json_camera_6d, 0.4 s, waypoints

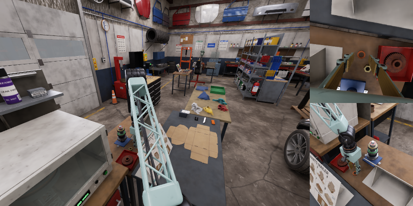R -179 430 1231, 0 91 42, -39 39 -83, 62. Camera 989, 0 -90 -43
{"arm": {"position": [-0.179, 0.430, 1.231], "rotation": [0.921, 0.166, -0.353, -0.390, 0.388, -0.835], "gripper": 0.062}}

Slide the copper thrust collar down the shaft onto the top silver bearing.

{"arm": {"position": [-0.179, 0.470, 1.250], "rotation": [0.921, 0.168, -0.352, -0.390, 0.395, -0.832], "gripper": 0.062}}
